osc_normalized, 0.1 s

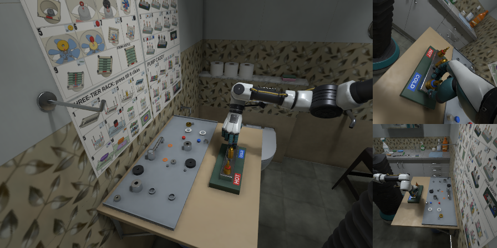R 444 -441 85, 0 -1 -100, 30 96 -1, 32, tips 15 23 124, 23 70 125, 6 70 125, -10 40 66, -21 39 59. Base. Camera 582 246 638, 9 -83 -55, -100 -9 -3

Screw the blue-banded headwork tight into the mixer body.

[0.000, -0.004, 0.000, 0.001, -0.003, -0.011, 0.43, 0.002, 0.027, -0.001, 0.000, -0.025, 0.000, 0.000, -0.025, 0.000, 0.000, 0.000, 0.000, 0.000, 0.000, 0.000, 0.000, 0.000, 0.000]
